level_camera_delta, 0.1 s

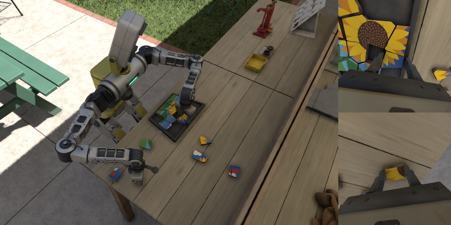R -145 1149 520, 0 100 0, -4 0 -100, 52. L 86 1138 884, 0 100 0, 73 0 -69, 58. Base. Camera 1173, 0 78 63, 100 0 0

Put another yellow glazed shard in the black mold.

R500490500500500500491 L499492500500500500500 B500500500
